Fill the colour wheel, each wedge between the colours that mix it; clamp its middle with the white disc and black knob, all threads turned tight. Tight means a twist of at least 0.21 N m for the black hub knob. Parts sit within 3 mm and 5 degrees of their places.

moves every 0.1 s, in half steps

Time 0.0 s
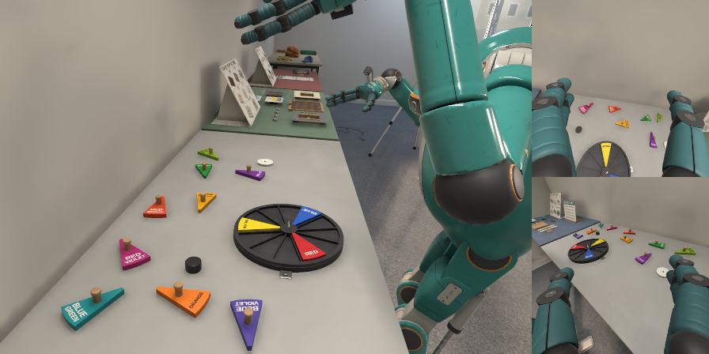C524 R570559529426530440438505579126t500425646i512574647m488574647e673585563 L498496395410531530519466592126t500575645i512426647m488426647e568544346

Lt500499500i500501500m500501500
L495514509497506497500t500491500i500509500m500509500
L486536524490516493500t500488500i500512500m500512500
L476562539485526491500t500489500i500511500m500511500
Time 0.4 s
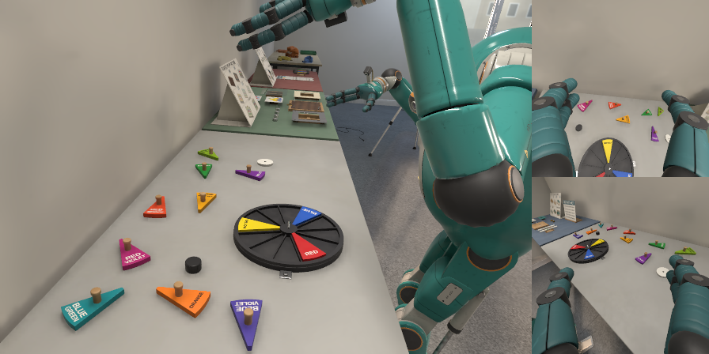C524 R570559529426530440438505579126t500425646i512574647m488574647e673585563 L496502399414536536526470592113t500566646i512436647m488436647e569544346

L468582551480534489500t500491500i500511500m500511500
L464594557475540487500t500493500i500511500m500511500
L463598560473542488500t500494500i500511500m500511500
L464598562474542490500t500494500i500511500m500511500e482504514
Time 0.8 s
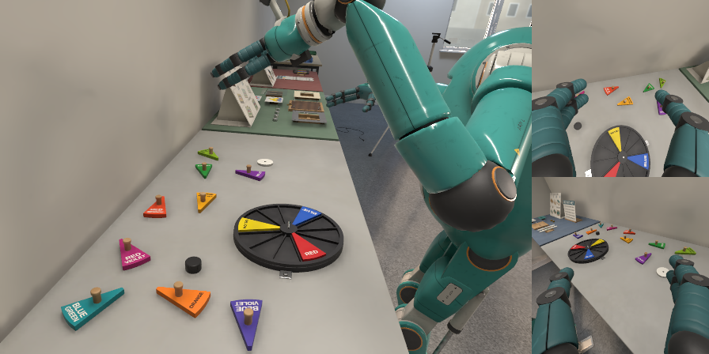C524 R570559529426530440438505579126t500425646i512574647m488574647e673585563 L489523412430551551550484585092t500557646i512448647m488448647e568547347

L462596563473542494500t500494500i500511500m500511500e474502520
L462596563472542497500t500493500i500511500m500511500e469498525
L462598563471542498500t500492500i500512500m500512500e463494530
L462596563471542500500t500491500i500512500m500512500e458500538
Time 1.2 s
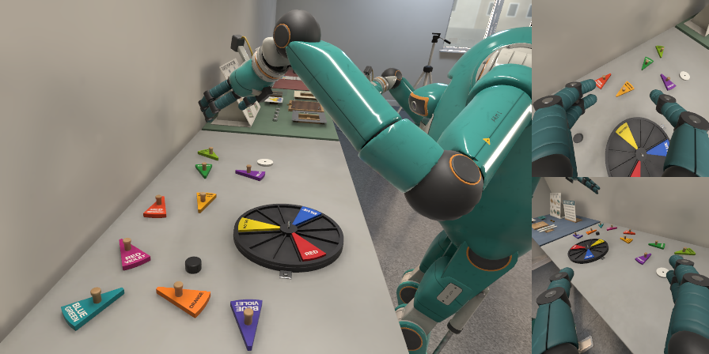C524 R570559529426530440438505579126t500425646i512574647m488574647e673585563 L481544426449565557574499567071t500549646i512461647m488461647e561546353

L462598563471542504500t500491500i500512500m500512500e454508549
L463596565472542506500t500491500i500510500m500510500e454512555
L463598565473542508500t500491500i500506500m500506500e454514564
L461598565472542510500t500489500i500504500m500504500
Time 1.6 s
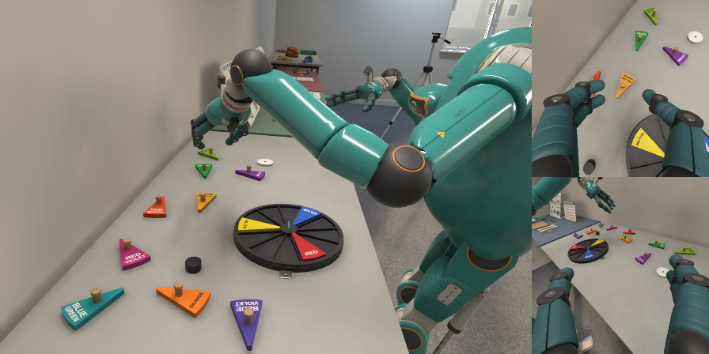C524 R570559529426530440438505579126t500425646i512574647m488574647e673585563 L473566441465575556591514539050t500538646i512471647m488471647e551549365

L463598565473540514500t500488500
L465600559474540516500t500494499i500506499m500506499
L467598554476540515500t500496500i500501500m500501500
L478584538482532513500t500498500
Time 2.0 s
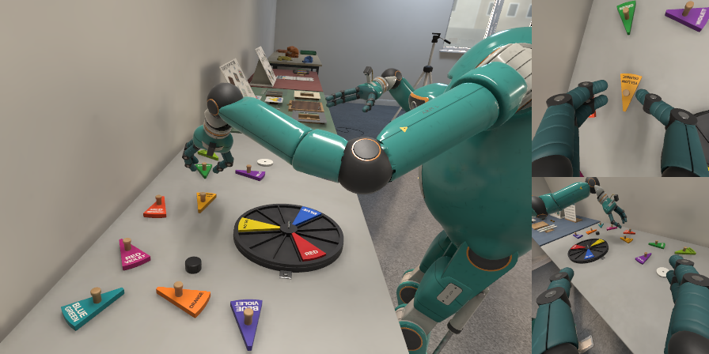C524 R570559529426530440438505579126t500425646i512574647m488574647e673585563 L466585452472581551596526510038t500530646i512475647m488475647e544552381

L490568517488522512500t500498500i500498500m500498500
L497542503494512507500
L500518500
hold
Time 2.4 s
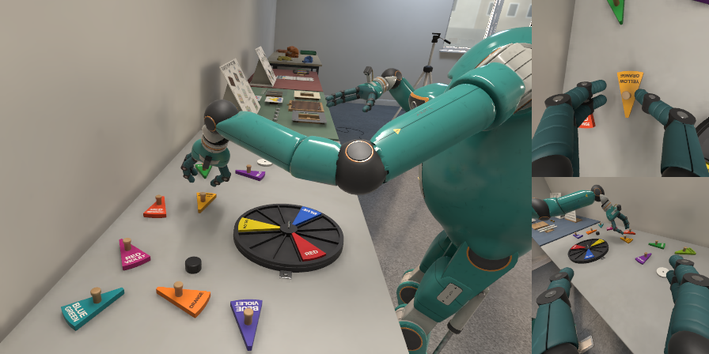C524 R570559529426530440438505579126t500425646i512574647m488574647e673585563 L465595454474583549595531498038t500528646i512473647m488473647e543554385

hold
L500502500t500499500i500501500m500501500
L501516502t500495500i500505500m500505500e504512505
L501530502e506520508
L499540503498498501500t500495500i500505500m500505500e508520508
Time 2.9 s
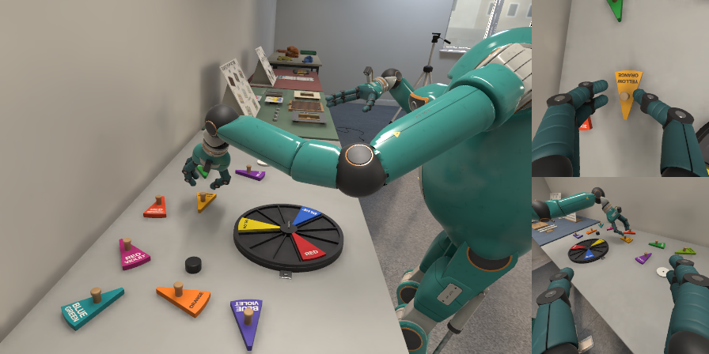C524 R570559529426530440438505579126t500425646i512574647m488574647e673585563 L465599455474583549595531498032t500525646i512476647m488476647e544557386

L498540501t500495500i500505500m500505500e508516508
L501534502t500495500i500505500m500505500
L501526502t500495500i500505500m500505500
L500518500t500495500i500505500m500505500
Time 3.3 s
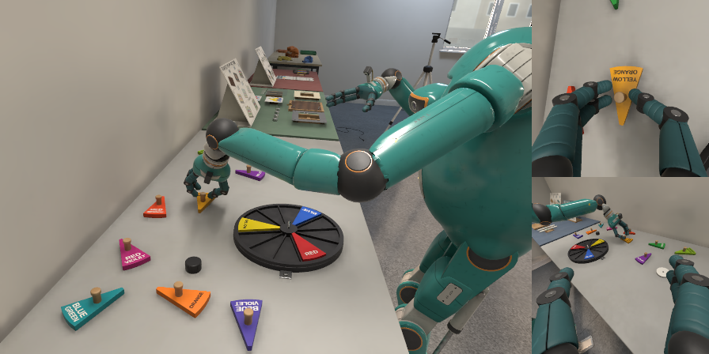C524 R570559529426530440438505579126t500425646i512574647m488574647e673585563 L465605455473583549595532498022t500520646i512481647m488481647e545559387

L500508500t500495500i500505500m500505500
L500502500t500495500i500505500m500505500
Lt500495500i500505500m500505500
Lt500498499i500501499m500501499
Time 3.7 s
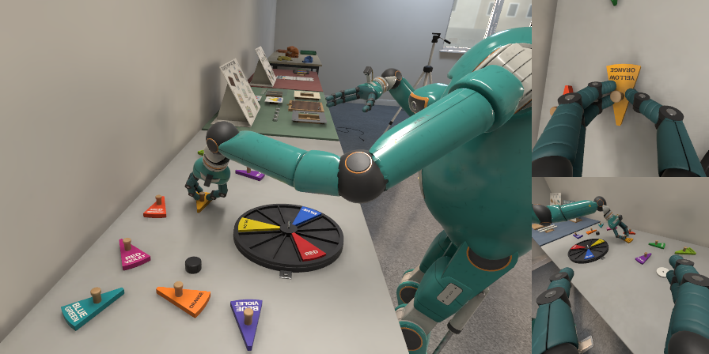C524 R570559529426530440438505579126t500425646i512574647m488574647e673585563 L465607455473583548595532498012t500515646i512486647m488485647e545560387

Lt500496498i500502499m500504498
Lt500494497i500502499m500505498
Li500503499m500506498
Lm500505499
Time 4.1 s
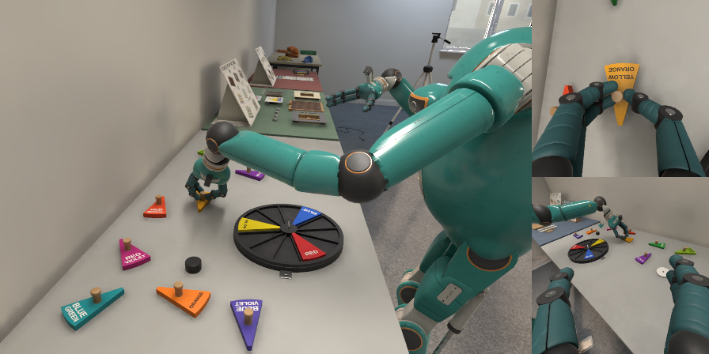C524 R570559529426530440438505579126t500425646i512574647m488574647e673585563 L465607455473583548595532498007t500512645i512489646m488487646e545560387

Lt500498499m500503499
Lt500497499
Lm500503499
Lt500496499
Lm500504499
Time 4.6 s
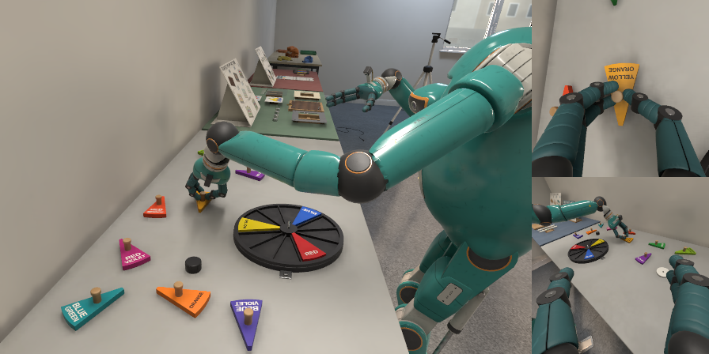C524 R570559529426530440438505579126t500425646i512574647m488574647e673585563 L465607455473583548595532498006t500511644i512489646m488488646e545560387

hold
L500496500i500502500
L500474500
L502450499502494499500m500505498
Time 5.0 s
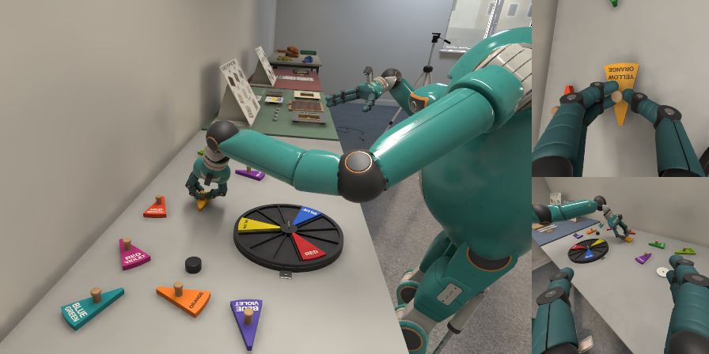C524 R570559529426530440438505579126t500425646i512574647m488574647e673585563 L465605455473583548595532498005t500511645i512490646m488488646e545559387

L510434493503466501500e510498474
L520432487500438500500e519508468
L537448470502424499500t500495498i500503499m500505498e526514460
L553470452503418501500t500494498m500506498e533522457
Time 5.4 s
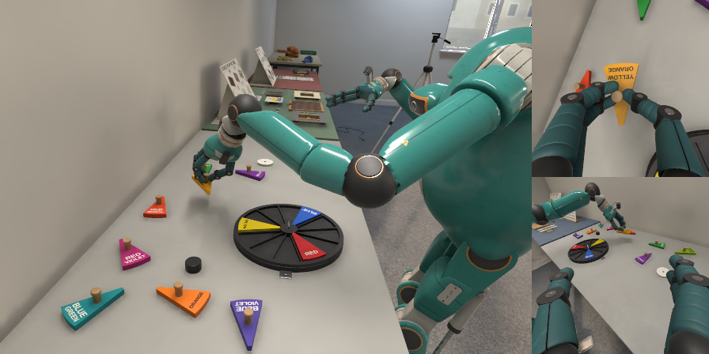C524 R570559529426530440438505579126t500425646i512574647m488574647e673585563 L469592451456583536588532534005t500511645i512490646m488488646e548559380

L564486441503412501500t500493497i500504498m500507498e540530467
L568496437503410501500e535534485
L568500435503410501500e519518489
L569506434501408502500m500508497e498490486
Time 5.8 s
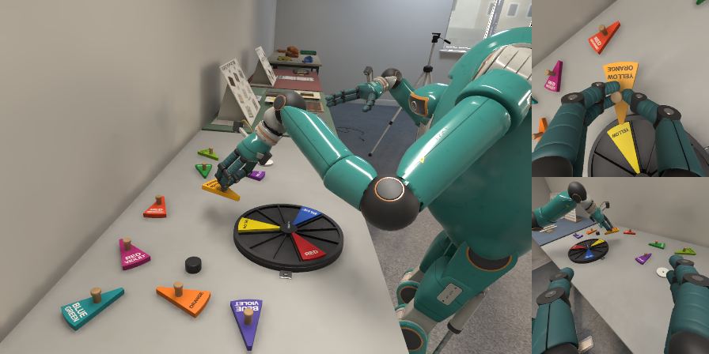C524 R570559529426530440438505579126t500425646i512574647m488574647e673585563 L483590437442581504548531582003t500510644i512491645m488488647e555565374

L568500435499408503500t500494498e482466488
L567502433499408503500e476460495
L562508438498414501500e476460500
L555520445499424498500e465436496
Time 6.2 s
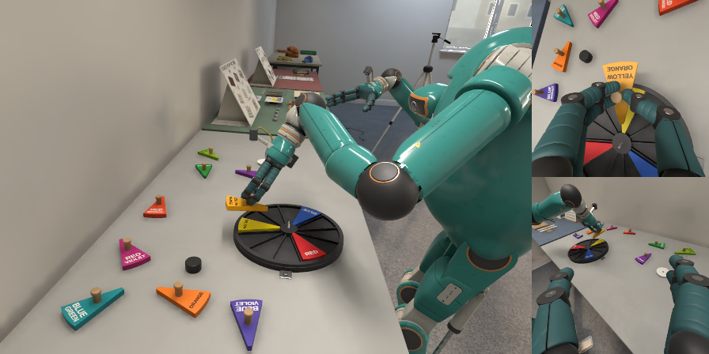C524 R570559529426530440438505579126t500425646i512574647m488574647e673585563 L498590423449580467487531594003t500510645i512492645m488488646e551558372

L541528455499438498500e463420490
L524540470497466499500e477446493
L510536487e492478497
L505524496t500496499i500500501m500506498e497494499
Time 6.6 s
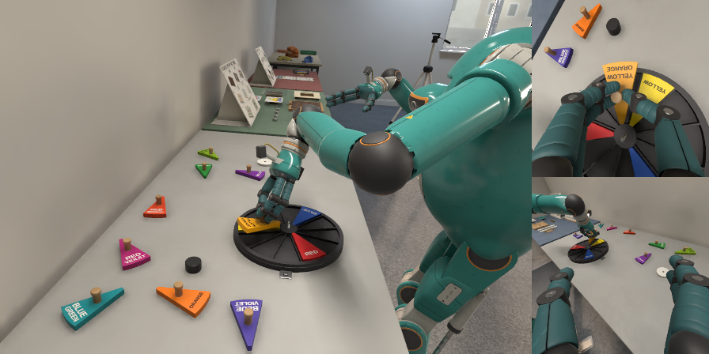C524 R570559529426530440438505579126t500425646i512574647m488574647e673585563 L504597416460579454461531587003t500510645i512492645m488488646e547547371

hold
hold
Lt500497499
L498500501504500498500t500498499m500505499
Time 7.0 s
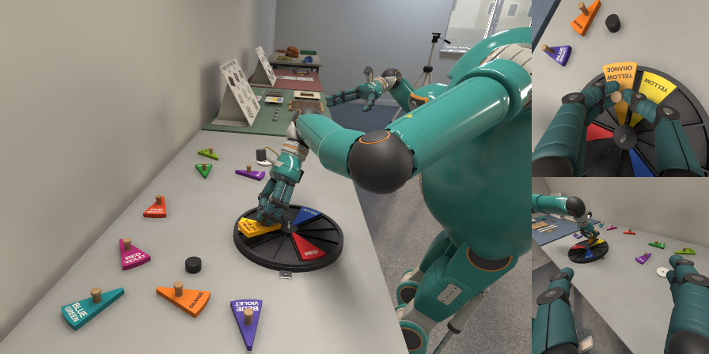C524 R570559529426530440438505579126t500425646i512574647m488574647e673585563 L504598416460579454461531587004t500510645i512491646m488488647e546546370

L497502499508502494500i500499500e501478487
L497504499512506493500m500504498
L496506500511506495500t500498499m500504498e503478483
L498512501507504497500
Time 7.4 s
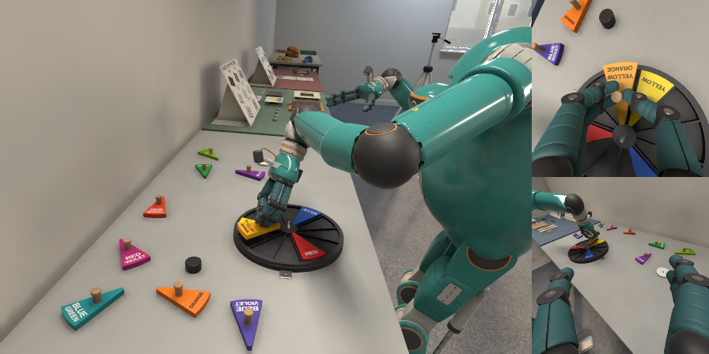C524 R570559529426530440438505579126t500425646i512574647m488574647e673585563 L504599416462583460465527590005t500511645i512490646m488488647e547542367

L500514500
L500514500502500499500i500501499m500505498
L503512501t500497499i500502499
L503510501501500497500
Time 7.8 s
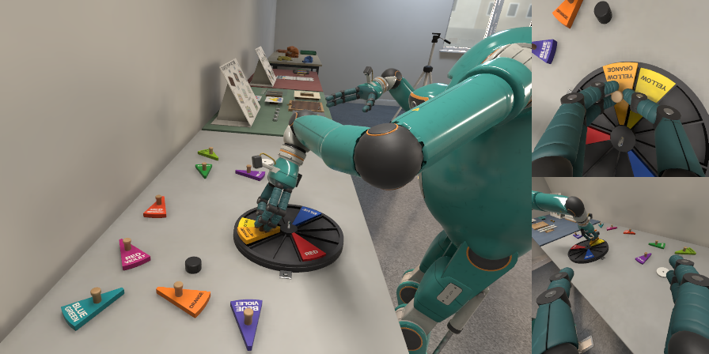C524 R570559529426530440438505579126t500425646i512574647m488574647e673585563 L504602416463585462466525591005t500511645i512490646m488488646e547543367

L505506502t500496498m500505498
L503504501502500495500
L499508498504500489500
L495508498506500489500m500506498
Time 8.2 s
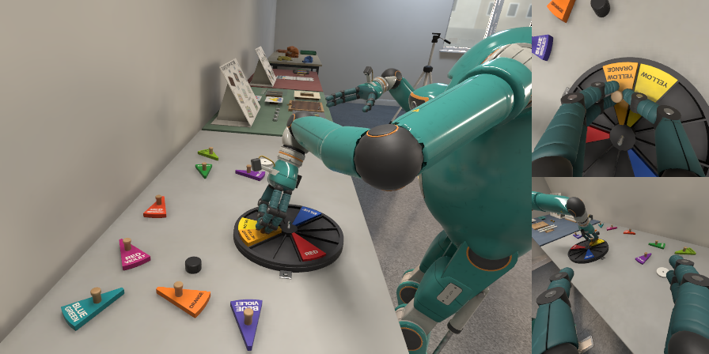C524 R570559529426530440438505579126t500425646i512574647m488574647e673585563 L504604416467587464467525591005t500511645i512490646m488488646e548543367

L497504499506500493500t500495499
Li500502500
hold
L500502500t500495498i500502499m500507497
Lt500497498i500501499m500505498
Lt500499500i500500499m500501500
Lt500502500i500498500m500499500
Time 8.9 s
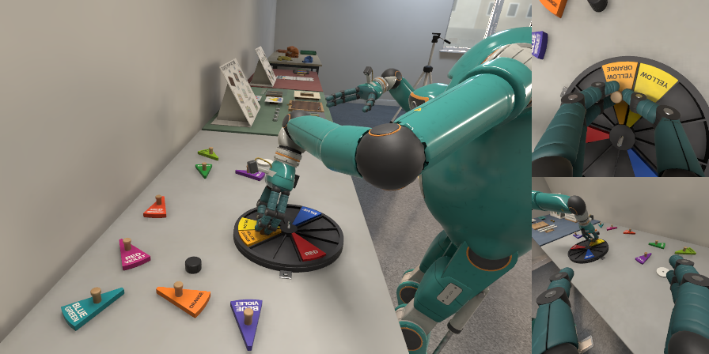C524 R570559529426530440438505579126t500425646i512574647m488574647e673585563 L504604416469589466468524592005t500510645i512490646m488487647e548543366

Lt500503500i500497500m500497500
Lt500505500i500496500m500496499
Lt500508501i500493501m500494500
Lt500516501i500488501m500490500
Lt500518501m500492500
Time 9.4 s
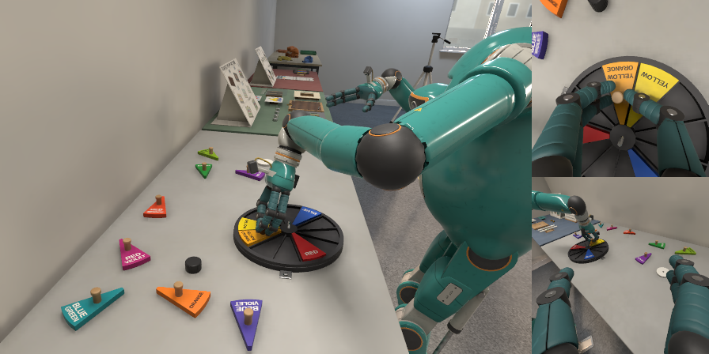C524 R570559529426530440438505579126t500425646i512574647m488574647e673585563 L504604416469589466468524592012t500513644i512485646m488483646e548542366

Lt500518501m500495500
hold
L498494505t500513503
L499474507t500513503
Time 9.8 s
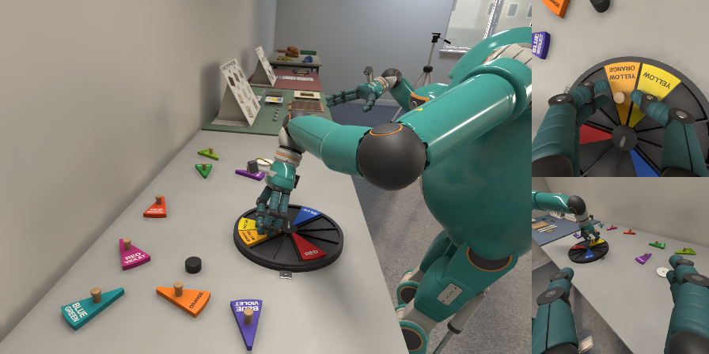C524 R570559529426530440438505579126t500425646i512574647m488574647e673585563 L504604415470589466468524591029t500522643i512477647m488476646e548542366

L493450499501502502500t500509503
L478422490507504506500t500498501
L459414477515506509500t500493500
L432428465524510514500t500492499
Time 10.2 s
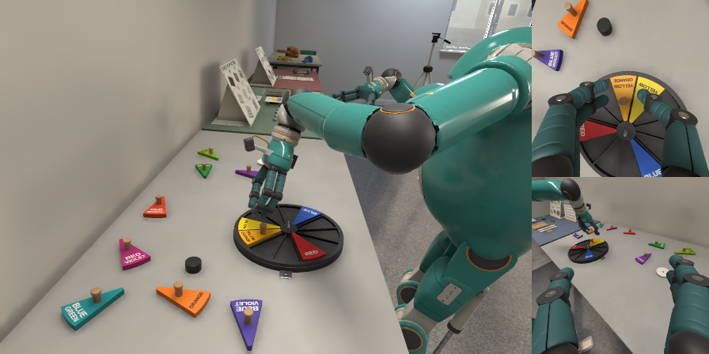C524 R570559529426530440438505579126t500425646i512574647m488574647e673585563 L501591415466589470469519593039t500532646i512476647m488476646e549533361

L419448459524512515500
L426462465521510513500
L446472476515506509500
L473486488
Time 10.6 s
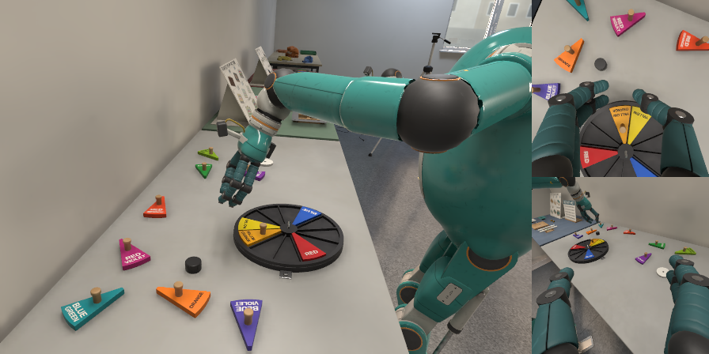C524 R570559529426530440438505579126t500425646i512574647m488574647e673585563 L484580407456589488476501597032t500526645i512476647m488476646e554523354

hold
L500502500501500502500
hold
hold
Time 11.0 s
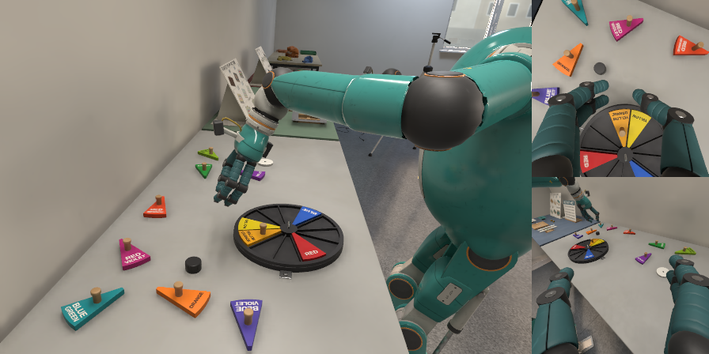C524 R570559529426530440438505579126t500425646i512574647m488574647e673585563 L483579407455588489476499597032t500526645i512476647m488476646e554522353

B500501501
B501504504
B503509510
B505514516
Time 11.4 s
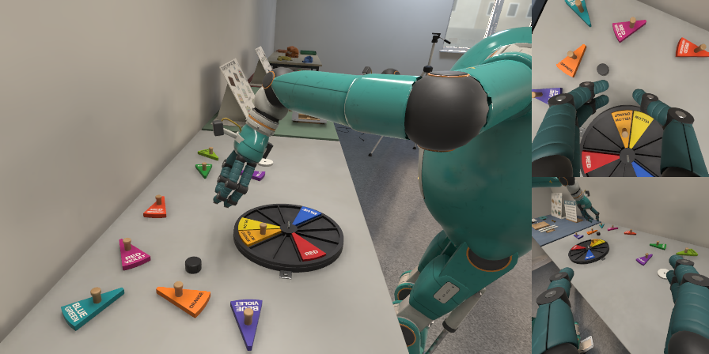C524 R568559527427530439437505578126t500425646i512574647m488574647e671585562 L483579403454588488474499597032t500526645i512476647m488476646e555522351

B506519521
B507524526
B509528531
B510531535
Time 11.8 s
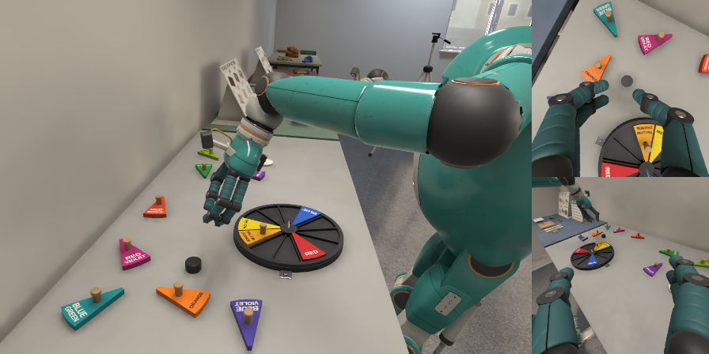C524 R555559514432530434432505573126t500425646i512574647m488574647e655585557 L480579384455588485467499594032t500526645i512476647m488476646e556522337

B510534537
B510536539
B511537540
B511537541
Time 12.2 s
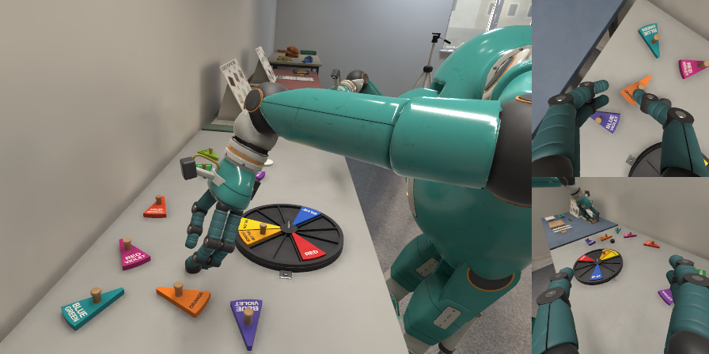C524 R540559494439530427425505565126t500425646i512574647m488574647e633585546 L479579358457588481458499591032t500526645i512476647m488476646e560522316

B511536541
B510535539
B510533537
B509530534
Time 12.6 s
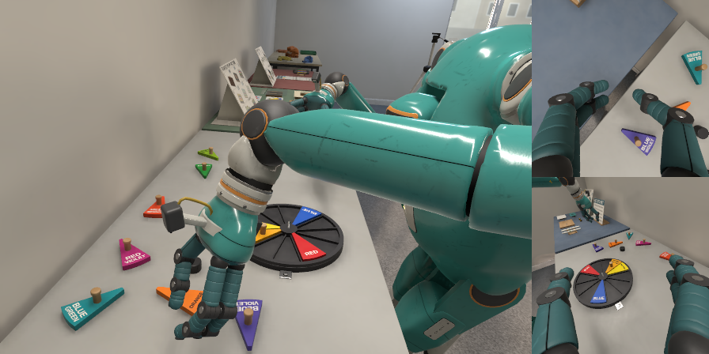C524 R524559467449530419416505555126t500425646i512574647m488574647e612585533 L481579323460588475446499584032t500526645i512476647m488476646e566522296

B508527530
L501498502 B507524526
B506519521
B505514515
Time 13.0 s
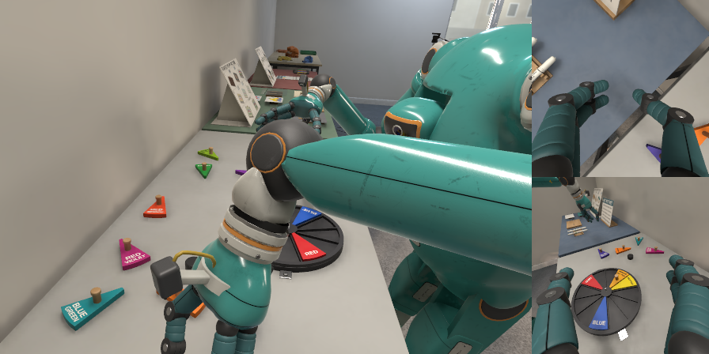C524 R516559449456530416412505548126t500425646i512574647m488574647e598585522 L485579302462588472439499579032t500526645i512476647m488476646e572522282

B503508509
hold
hold
hold
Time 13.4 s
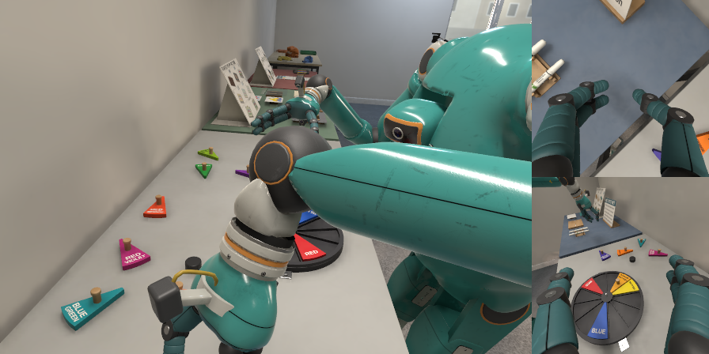C524 R515559446457530415412505546126t500425646i512574647m488574647e596585520 L486579299463588472438499578032t500526645i512476647m488476646e574522280

hold
hold
L486500524499506498500
L473502553498514496500
